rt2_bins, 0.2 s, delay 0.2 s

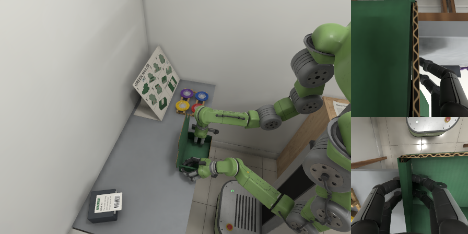R 446 -143 17, 3 -11 -99, 1 99 -11, 2, tips 19 -9 145, 18 10 144, -18 11 145, -18 -8 145. L 480 65 39, 84 -4 -54, 4 100 -1, 28, tips 19 22 144, 18 -22 144, -18 -10 145, -18 16 144. Base. Camera 401 540 1016, 17 -62 -77, -97 -25 -1

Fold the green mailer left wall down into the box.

0 127 128 124 128 128 128 255 128 120 135 128 138 138 128 138 137 128 118 138 129 129 121 130 126 131 189 128 130 128 128 126 128 128 127 129 128 130 128 128 128 128
